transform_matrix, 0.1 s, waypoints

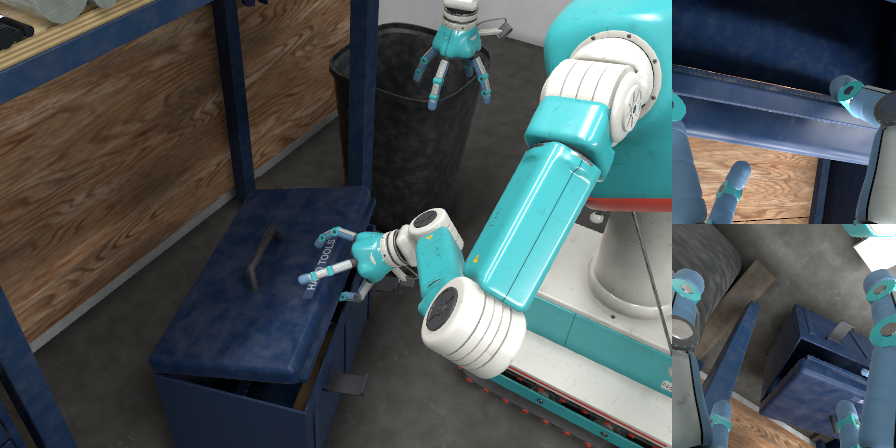R 418 14 537, 0 0 -100, 0 100 0, 126, tips 0 -73 123, 72 0 123, 0 72 123, -72 0 123. L 439 382 345, 78 27 -57, -63 36 -69, 82, tips 0 49 123, 94 0 110, 0 -46 123, -97 0 108. Camera -49 1055 1188, 43 -61 -66, -82 -57 0
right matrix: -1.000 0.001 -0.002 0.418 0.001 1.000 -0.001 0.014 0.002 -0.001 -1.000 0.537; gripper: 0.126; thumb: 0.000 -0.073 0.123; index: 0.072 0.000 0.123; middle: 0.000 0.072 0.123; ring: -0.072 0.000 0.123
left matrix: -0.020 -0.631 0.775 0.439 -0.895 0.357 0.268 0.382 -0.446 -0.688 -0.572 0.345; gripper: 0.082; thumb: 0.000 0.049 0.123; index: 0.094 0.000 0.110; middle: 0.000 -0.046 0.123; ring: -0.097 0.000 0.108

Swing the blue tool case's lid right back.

right matrix: -1.000 0.001 -0.001 0.418 0.001 1.000 0.000 0.014 0.001 0.000 -1.000 0.536
left matrix: -0.021 -0.627 0.779 0.462 -0.892 0.363 0.268 0.391 -0.451 -0.689 -0.567 0.388; gripper: 0.065; thumb: 0.000 0.043 0.123; index: 0.098 0.000 0.107; ring: -0.097 0.000 0.107
